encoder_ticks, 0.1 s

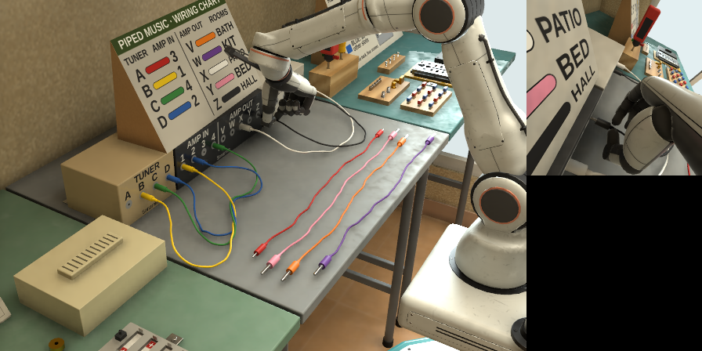R joints 4 23 96 -63 67 97, 677 -177 43, 20 -1 -98, -4 -100 0, 0, tips 24 51 155, 26 83 157, 9 61 101, -14 57 89, -30 55 81. Torso joints 317. Base. Camera -89 1112 800, 45 -72 -52, -85 -53 0
2097,2304,3143,1328,2815,3152,0,24,51,155,26,83,157,9,61,101,-14,57,89,-30,55,81,317,0,0,2048

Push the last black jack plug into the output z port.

2101,2293,3158,1332,2799,3132,0,24,54,155,26,78,157,8,62,105,-14,57,94,-30,55,85,317,0,0,2048
